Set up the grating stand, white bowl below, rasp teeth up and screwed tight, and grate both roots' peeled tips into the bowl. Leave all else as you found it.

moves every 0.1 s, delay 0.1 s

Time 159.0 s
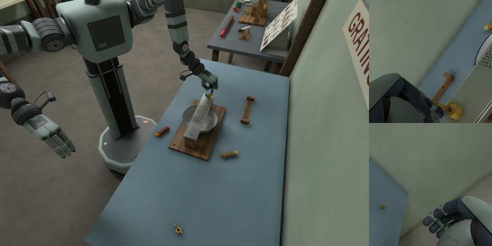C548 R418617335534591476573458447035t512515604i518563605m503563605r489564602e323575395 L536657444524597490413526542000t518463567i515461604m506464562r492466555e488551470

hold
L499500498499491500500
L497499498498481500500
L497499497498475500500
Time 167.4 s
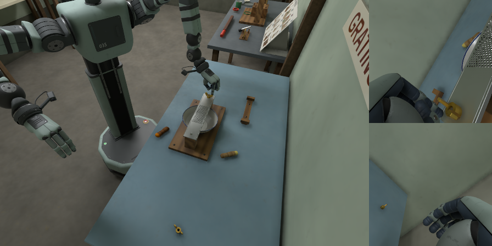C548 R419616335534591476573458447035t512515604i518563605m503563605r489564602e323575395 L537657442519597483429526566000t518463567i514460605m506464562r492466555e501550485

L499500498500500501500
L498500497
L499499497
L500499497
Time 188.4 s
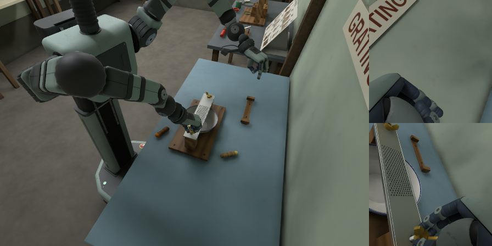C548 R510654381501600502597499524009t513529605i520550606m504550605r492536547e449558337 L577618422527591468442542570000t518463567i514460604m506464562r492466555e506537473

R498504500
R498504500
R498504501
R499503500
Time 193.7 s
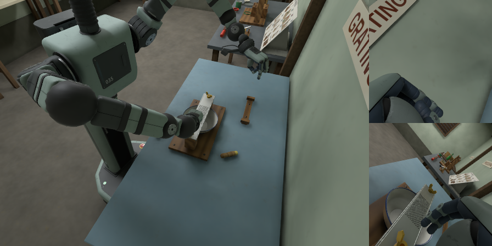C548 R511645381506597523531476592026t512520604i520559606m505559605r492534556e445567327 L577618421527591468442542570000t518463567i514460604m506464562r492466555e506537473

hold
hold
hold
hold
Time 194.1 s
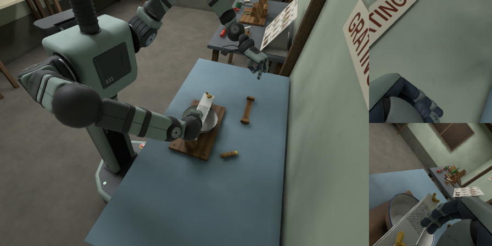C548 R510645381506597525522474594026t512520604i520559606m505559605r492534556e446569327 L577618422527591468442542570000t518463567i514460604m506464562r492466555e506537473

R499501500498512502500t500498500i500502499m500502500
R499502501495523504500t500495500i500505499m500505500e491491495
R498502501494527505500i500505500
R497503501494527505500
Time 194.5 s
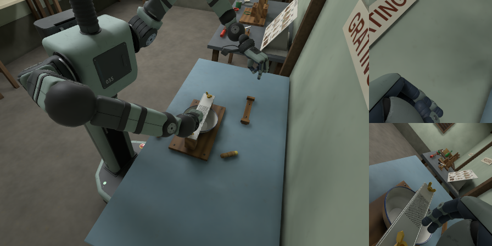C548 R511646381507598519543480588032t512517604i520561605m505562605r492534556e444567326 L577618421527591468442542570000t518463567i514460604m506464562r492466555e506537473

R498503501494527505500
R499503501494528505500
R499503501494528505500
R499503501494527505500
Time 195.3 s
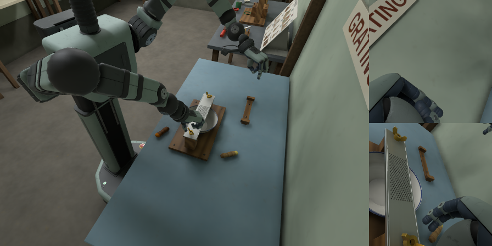C548 R510650382500600501594499534036t512515604i520564605m505564605r492534556e447556336 L577618422527591468442542570000t518463567i514460604m506464562r492466555e506537473

R498513499
R498513499
R499508500
hold
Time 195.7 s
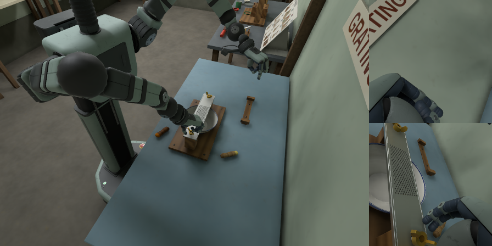C548 R510655381500600500595500532036t512515604i520564605m505564605r492534556e449558338 L577618421527591468442542570000t518463567i514460604m506464562r492466555e506537473

hold
hold
Rt501502500i500498500m500499500
Rt501505500i500495500m500496500
Ri500495500
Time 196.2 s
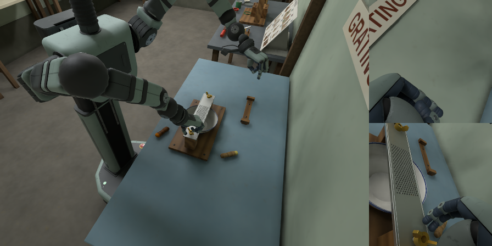C548 R510656382500600500595500532036t512515604i520564605m505564605r492534556e450559338 L577618422527591468442542570000t518463567i514460604m506464562r492466555e506537473

Ri500495500m500496500
Rt500503500i500495500m500496500
Rt500503500i500495500m500496500
Ri500495500m500496500
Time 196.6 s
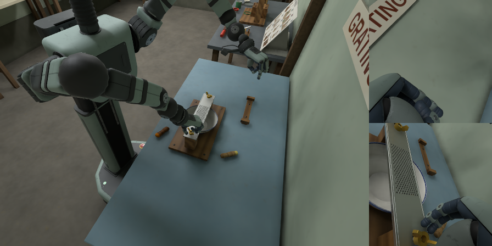C548 R510655382500600500595500532026t513520604i520557605m505559605r492534556e450559338 L577618422527591468442542570000t518463567i514460604m506464562r492466555e506537473

Rt500503500i500494500m500496500
Rt500503500i500494500m500496500
Rt500504500i500494499m500496500
Ri500494499m500496500
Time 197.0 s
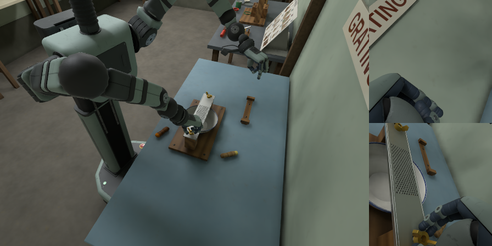C548 R510655382500600500595500532017t513523604i520551606m505554605r492534556e450559338 L577618422527591468442542570000t518463567i514460604m506464562r492466555e506537473

Rt500501500i500499500m500496500
Rt500499500m500495500
Rt500504499i499498499m500499499
Rt501510497i499495498m500497498r500500498
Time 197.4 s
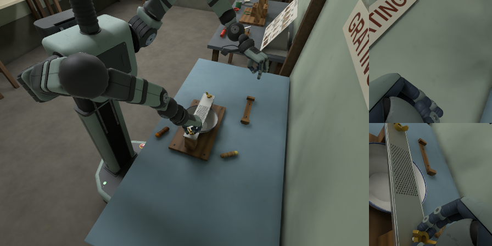C548 R510655382500600500595500532013t513523604i520549606m505550605r492534556e450559338 L577618422527591468442542570000t518463567i514460604m506464562r492466555e506537473

Rt501511497
Rt501511497i499495498m500496498r500500497
Rt500511497
Rr500500498
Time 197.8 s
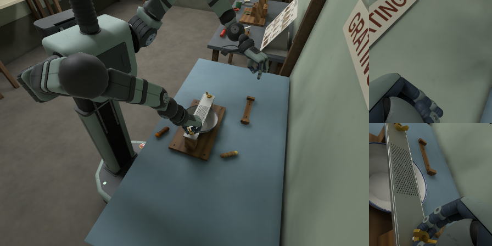C548 R510655382500600500595500532011t513526604i520548605m506550605r492534554e450559338 L577618422527591468442542570000t518463567i514460604m506464562r492466555e506537473

Rm499495498r500500498
Rt501510497r500500498
hold
Rr500500498
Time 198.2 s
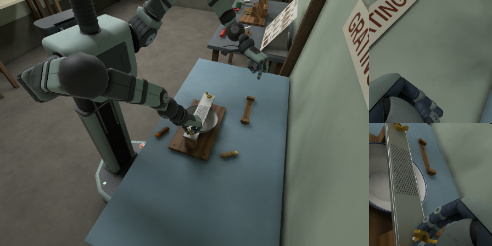C548 R510656382500600500595500532010t512526604i520548605m505550605r492534551e450559338 L577618422527591468442542570000t518463567i514460604m506464562r492466555e506537473

R499499500499500501500
R500500502496500506500
R501500503493500509500i499494498r500501498
R500501503494500507500
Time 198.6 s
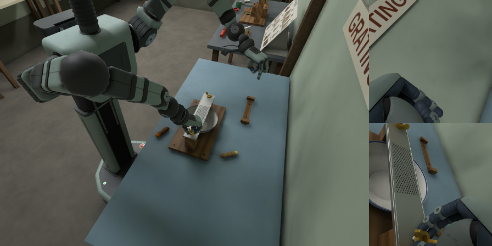C548 R510656382497600498595504532010t512526604i520548605m505550605r492534549e451558340 L577618421527591468442542570000t518463567i514460604m506464562r492466555e506537473

Rt502511497
R498501499t502510497r500501499
R498501499
R498501499t501510497
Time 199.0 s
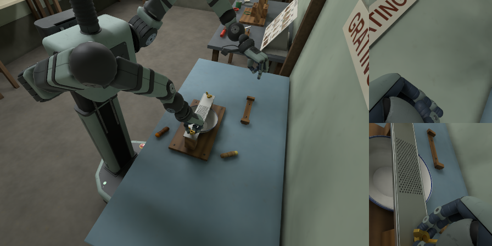C548 R511656382490599493594512532010t513526604i520547605m505550605r492535548e453557344 L577618422527591468442542570000t518463567i514460604m506464562r492466555e506537473

R499502500m500494497
R499502500t501512497i498493498m500493497
R498502500t501514496m500493497
Rt502515495m500493497
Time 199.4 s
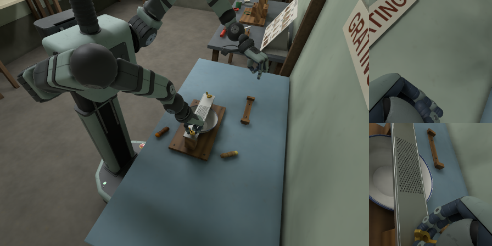C548 R511657382490599493594511532010t513526604i520547605m505550604r492536547e453558345 L577618422527591468442542570000t518463567i514460604m506464562r492466555e506537473

R497501499i499493497
Rt502515495
R498502499
hold
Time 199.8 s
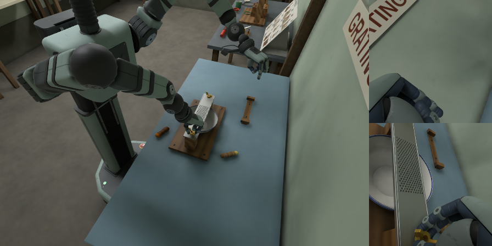C548 R511657382491599493594511532009t513527604i520546605m505550604r492536547e453558344 L577618422527591468442542570000t518463567i514460604m506464562r492466555e506537473

hold
R498501500
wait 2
R499499500t501507498i499497499m500496499
Rt500501500i500500501m500499500
Rt500499500i500501500m500501500
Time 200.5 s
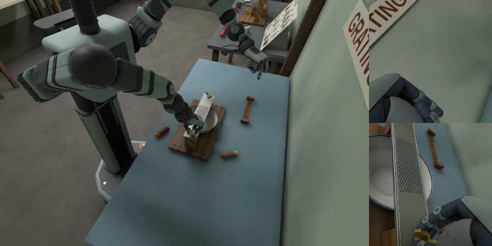C548 R511657382490599493594511532009t513526604i520547605m505550605r492536547e453558345 L577618422527591468442542570000t518463567i514460604m506464562r492466555e506537473

hold
Rt500500499i500501499m500501499
Rt500499500i500501500m500501500
Rt500496500i500506500m500505500
Rt500495500i500509500m500506500r500499504
Rt500496500m500504500r500498505
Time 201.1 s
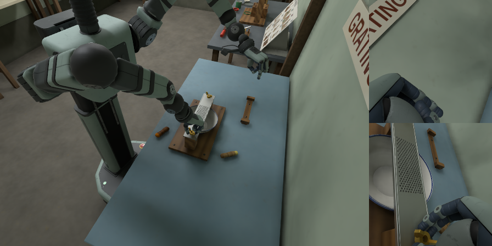C548 R511657382490599493594512532017t513523604i521551605m505554605r492536547e453558345 L577618422527591468442542570000t518463567i514460604m506464562r492466555e506537473

Rt500499500i499505500r500498506
R498495499t500499501i499503501m500502501r500499505
R498486499t500500501
R498482499502494498500i500501500
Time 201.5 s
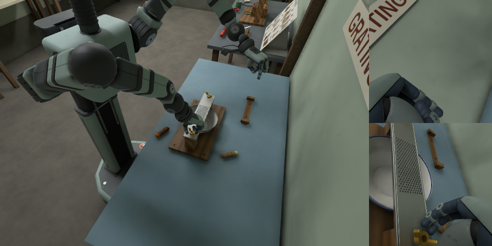C548 R511655382490599493594512532026t512520604i520558605m505558605r492534554e453557345 L577618422527591468442542570000t518463567i514460604m506464562r492466555e506537473

R498486499506484496500
R497491498508477495500
R498493497509474494500
R498494497509473493500
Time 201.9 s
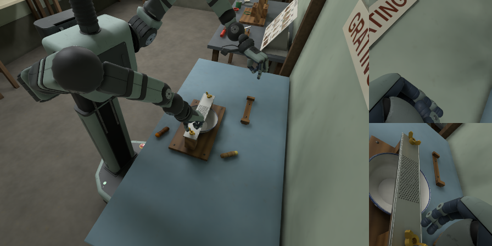C548 R510650382497600499584503554026t512520605i520558605m505559605r492534555e448556338 L577618422527591468442542570000t518463567i514460604m506464562r492466555e506537473

R499494498510473493500
R499494499509473493500
R499494498509473493500
R498494498509473493500
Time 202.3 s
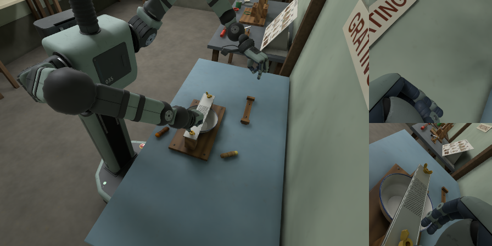C548 R511647382504599512556487582026t512520605i520558605m505559605r492534555e445562330 L577618422527591468442542570000t518463567i514460604m506464562r492466555e506537473

R499494497509473493500
R499496498507479495500
R498498499504489498500
R498499501
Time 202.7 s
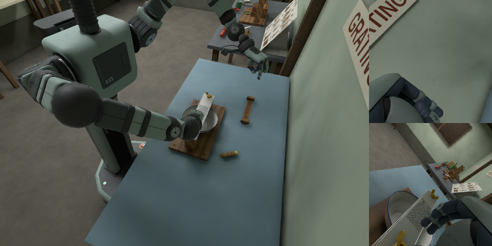C548 R511646381506597525524475594026t512520605i520558605m505559605r492534555e446569327 L577618421527591468442542570000t518463567i514460604m506464562r492466555e506537473

hold
hold
hold
Ri500501500
Rt513506500i501510501m501504501r500500502
